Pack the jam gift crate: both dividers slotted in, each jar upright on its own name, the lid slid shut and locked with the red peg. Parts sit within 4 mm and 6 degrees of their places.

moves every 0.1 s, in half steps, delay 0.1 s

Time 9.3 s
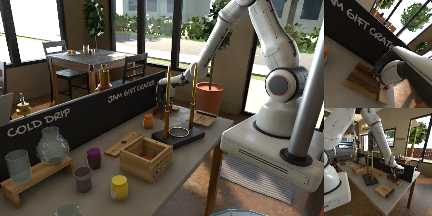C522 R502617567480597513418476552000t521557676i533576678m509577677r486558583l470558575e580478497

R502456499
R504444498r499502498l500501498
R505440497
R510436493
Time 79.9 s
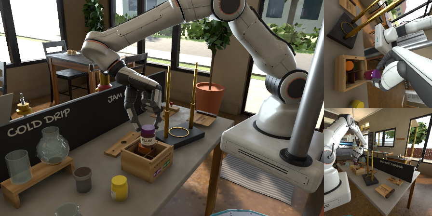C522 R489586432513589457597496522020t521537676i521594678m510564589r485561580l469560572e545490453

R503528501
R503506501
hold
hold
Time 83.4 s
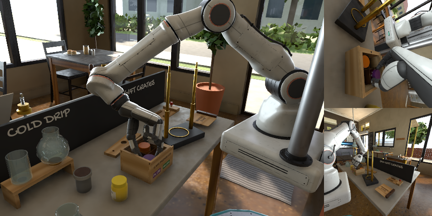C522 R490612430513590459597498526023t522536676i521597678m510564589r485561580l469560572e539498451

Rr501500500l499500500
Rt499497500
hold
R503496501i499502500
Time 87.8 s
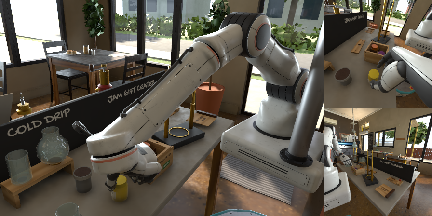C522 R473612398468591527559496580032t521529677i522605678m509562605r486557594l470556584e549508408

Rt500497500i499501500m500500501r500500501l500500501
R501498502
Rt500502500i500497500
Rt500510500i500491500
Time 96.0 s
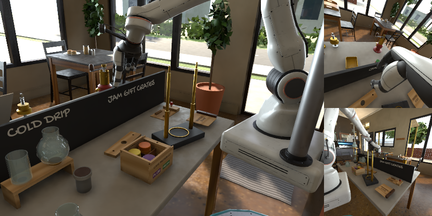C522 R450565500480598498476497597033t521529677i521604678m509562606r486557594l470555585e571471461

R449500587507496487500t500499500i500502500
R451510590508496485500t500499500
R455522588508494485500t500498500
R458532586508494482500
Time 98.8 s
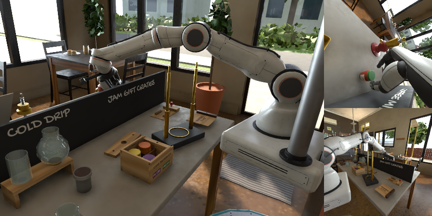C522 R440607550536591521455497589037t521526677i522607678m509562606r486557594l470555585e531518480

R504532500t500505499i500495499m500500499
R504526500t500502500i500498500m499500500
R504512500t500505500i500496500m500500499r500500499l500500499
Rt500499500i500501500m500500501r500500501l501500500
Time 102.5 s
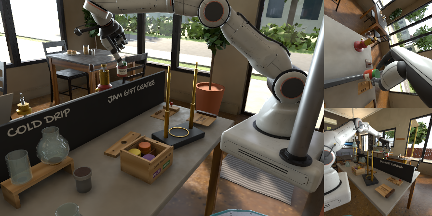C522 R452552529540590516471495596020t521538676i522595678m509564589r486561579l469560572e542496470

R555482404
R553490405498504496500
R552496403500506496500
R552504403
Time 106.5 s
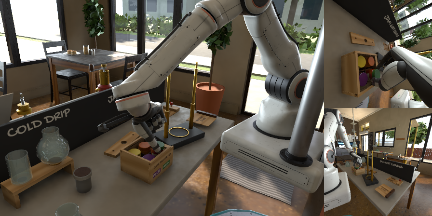C522 R496607439544589512479498598020t522538676i522595678m509564589r486561579l469560572e556485433

R505522502
R505516502
hold
R503500501
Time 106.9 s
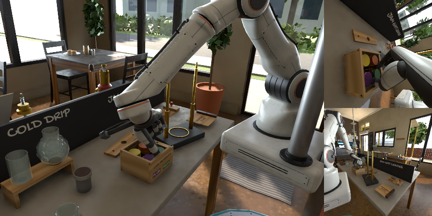C522 R497612439543589512479498598020t522538676i522595678m509564589r486561579l469560572e554487432

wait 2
Rt501511498i501489498
Rt500501500i500499500
Rt500499500i500501500
R503500501t500498500i500502500
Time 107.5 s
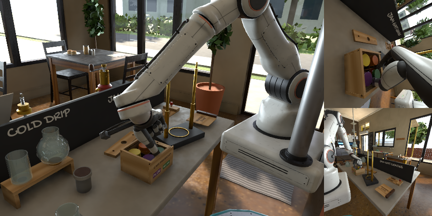C522 R496612439543589512479498598021t522538676i522596678m509564589r486561579l469560572e554487432

hold
Ri500501500
hold
hold
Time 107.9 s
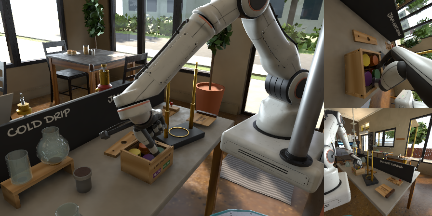C522 R496612439543589512478498598022t522537676i522597678m509564589r486561579l469560572e554487432

R497488499i500501500
R490474499t499499500
R483458498
R480450497t499499500m500499505r500499502l500499502
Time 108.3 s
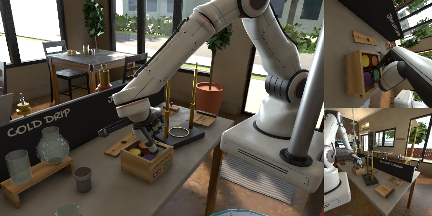C522 R495609439543589512478498598023t522536676i522598678m509564589r486561579l469560572e554486432

R476438497i499500500m500498510r500497509l501497507
R478434498498498501500m500497511r500498506l501498505
R487444500494486506500t500499500i499501500m500500508r500496506l501498507
R498460505492476511500m500500503r500497505l500500504
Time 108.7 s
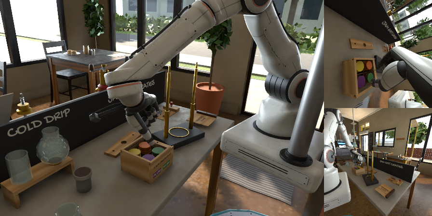C522 R490595438542590511477499597023t521535676i522598678m509561600r486559586l469557578e559482435

R508474507490470515500m500500503l500500502
R509482509487466518500m499500503r500500503l500500502
R513486511485464519500r500501502
R514490513485464519500m500501502r500501502
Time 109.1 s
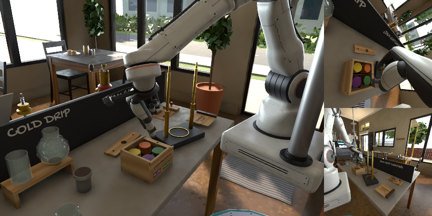C522 R490591440528595512454503589024t521535676i521599678m509561604r486556591l469557582e574471441

R514492513486462521500r500501502l501499501
R516494512486462521500l501499501
R517494514485462519500
R517496514485466519500
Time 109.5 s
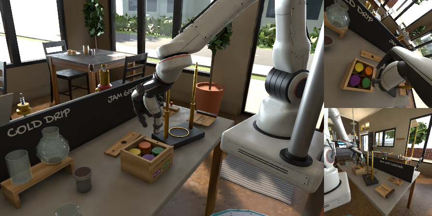C522 R492590442511599507430503571024t521535676i521599678m509562605r486557594l470556584e592464450

R513496511488472516500l500500501
R509496509491480512500
R505496504495490507500
hold
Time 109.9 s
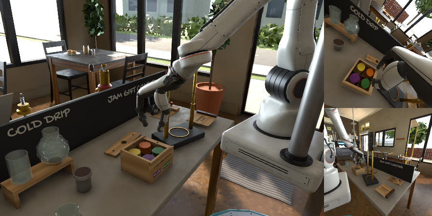C522 R493589444501600501418501557024t521535676i521599678m509562605r486557594l470556585e602463454

hold
hold
Rt500498501i500502501m500500502
Rt500488502i501511502m499501516
Rt500473503i504529503m497513545
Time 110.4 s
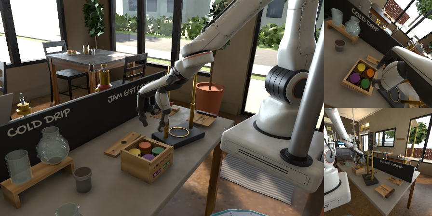C522 R493589444500600500417500556027t521533677i521601679m509561607r486557594l470556585e603463454

R501500502t500459499i509540499m496559565
Rt501467498i509530498m497574552
Rt500477496i508517497m503561523
Ri504508498m504531502
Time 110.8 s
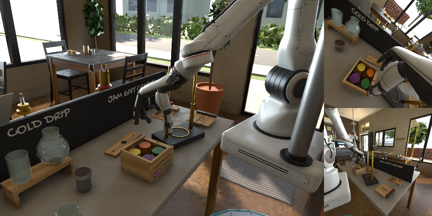C522 R493589444500600500417500556122t522491677i531643679m505625677r486557594l470556585e602463454

Rm503517500
Rm501510500
hold
R498510496
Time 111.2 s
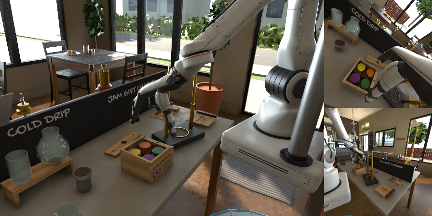C522 R493589444500600500417500556136t521484675i534648677m509648678r486557594l470556585e602463454

R491530487
R483552477500498500500
R481566474
R487564480
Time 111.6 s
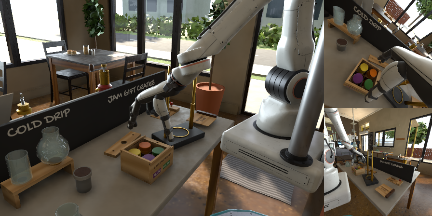C522 R490597440500600500417500555136t521484675i534648677m509649678r486557594l470556585e591464450

R495552491
R502536499
R503528501
R503518501
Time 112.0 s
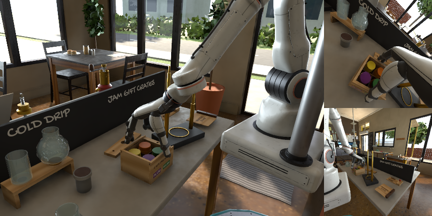C522 R489608438500600500416500555136t521484675i534648677m509649678r486557594l470556585e583467447

hold
hold
R501498502
Rt500505501i500495501m500494500
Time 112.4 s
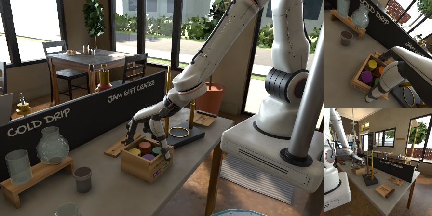C522 R489610438500600500416500555136t521484675i534649677m509649678r486557594l470556585e582467447

Rt500511501i500489501m500489500
Rt500508501i500489500m500489500
Rt500501500i500502500m500495500
R502498499t500508502i500499501m500498500r500500499l501500499
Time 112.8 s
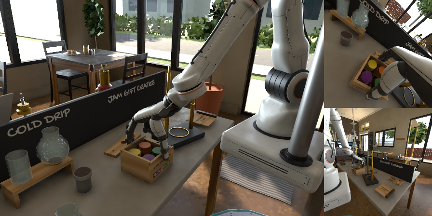C522 R489610438500600500417500555129t521490676i534641677m509641678r486557594l470556585e582467447

Rt500516503i500494502m500495501r500500496l501500496
Rt501521503i499489502m500491501
Rm500490501r500500496l501500496
Rr500500496l501501496
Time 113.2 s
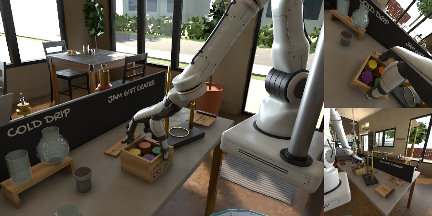C522 R489610438500600500417500555128t521493677i534642678m509641678r486557590l470556581e582467447

Rt501519503i500490502r499500496
Rr499501496l500501497
Rr500501496l500501497
hold
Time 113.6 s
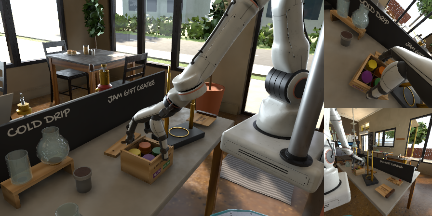C522 R489610438500600500417500555128t521492677i534642678m509641678r486557585l470557577e582467447

R500498500500502500500r500501496l500501497
R501498497500506500500
R499498494500508500500
R500498491500512500500i499491502m500490500r499502499l500501498
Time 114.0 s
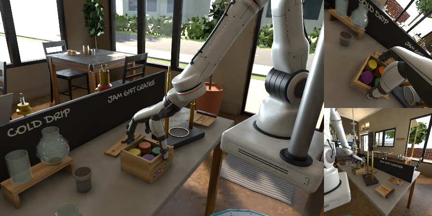C522 R489610438500600500418500558128t519492677i534642678m509641678r486558581l469559573e582468446

R499498489500516500500
R501498488500518500500
R500498487500518500500t505519503r500502499
R500498487500518500500
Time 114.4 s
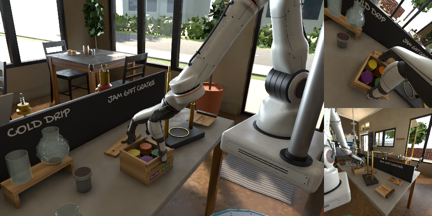C522 R488610435500600500426500567128t519492677i534642678m509641678r486560580l469560572e579469443

R498498488500520500500
R498498488500520500500
R499498489500518500500
R501498490500516500500
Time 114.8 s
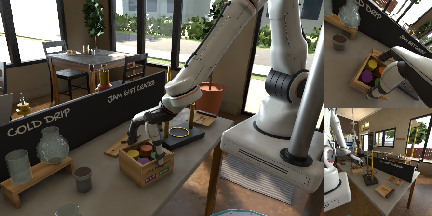C522 R488610432500600500436500577128t521492677i534642678m509641678r486561579l469560572e577470440

R501498490500512500500
R501498493500510500500
hold
hold
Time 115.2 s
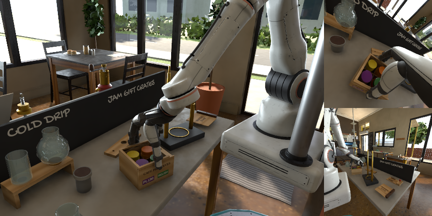C522 R488610430500600500441500581128t521492677i534642678m509641678r486561579l469560572e575471439

hold
Rt502510502i499495501m499495500
Rt499500500i500499500m500500501
Rt500499500i500501500m500501500
Rt500499500i500502500m500502500
Rt500499500i500499501m500502500
Rt500498500m500503500
Rt501494499i500502500m500505500r500497504l501498505
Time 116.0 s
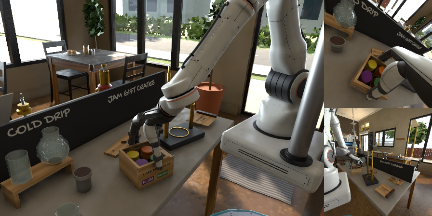C522 R488610430500600500441500581134t520489676i534645678m509644678r486561579l469560572e575471439

Ri500504499r500495505l500498505
Ri500505499m500503500r500498508l501497508
Ri500502499r500499505l500499505
R501488502t500501500r500500504l500500504
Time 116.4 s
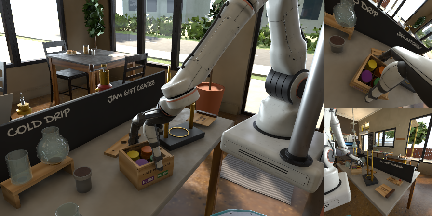C522 R488610430500600500441500581136t521484675i534649677m509649678r486557587l469556579e575471439

R501472502t500501500r500500503l501500502
R503454501r500500503l501500502
R504442503r500500503l501500502
R516434512r500500503l500500502
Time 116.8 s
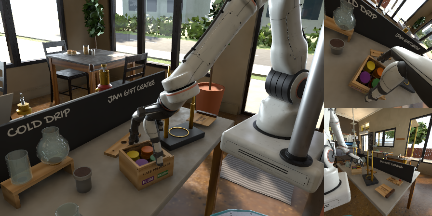C522 R488603430500600500441500581136t521485675i534644678m509649678r486557591l470556582e581468442

R533432528500502500500l500499502
R541440534
R536454528r500500501l501499501
R524472519
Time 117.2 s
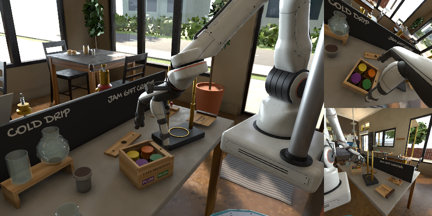C522 R494591435499600500442500581136t521485675i534644678m509649678r486557593l469556584e592465448

R511490508
hold
R501500502
hold
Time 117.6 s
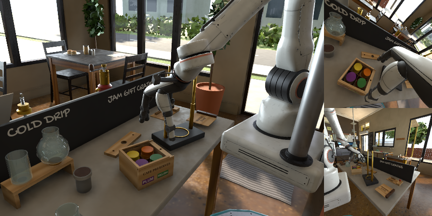C522 R497587437500600500442500581136t521485675i534644678m509649678r486557594l470555585e597464450

hold
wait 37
R483506502500492500500
R463514507500484500500
R444520510499476498500
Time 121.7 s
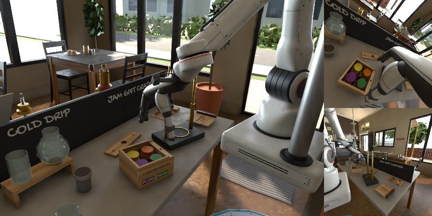C522 R495588437500600500440500580136t521485675i534644678m509649678r486557594l470555585e595464450

R434524513497472499500
R428528514497470499500
R425528513497468499500
R424528511498466501500
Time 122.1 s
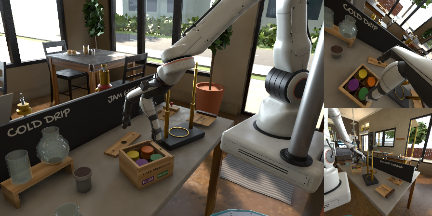C522 R479594440503600499423503564136t521485675i534644678m509649678r486557594l470555585e583467448

R425528513498468501500
R425528513498468501500
R430530513498470501500
R453536510498480501500
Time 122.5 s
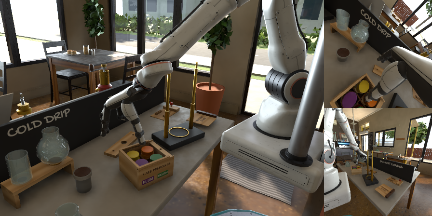C522 R462601442506600499410506542136t521485675i534644678m509649678r486557594l470555585e570472449

R476540506497490504500
R492532502
R500520500
R503512501
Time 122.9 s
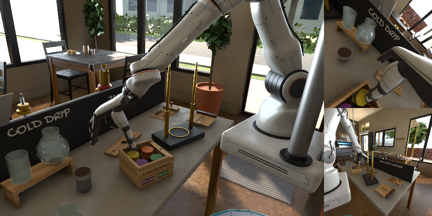C522 R457609443506600498407506536136t521485675i534644678m509649678r486557594l470555585e564475449

R503508501
R501506502
hold
R503502501
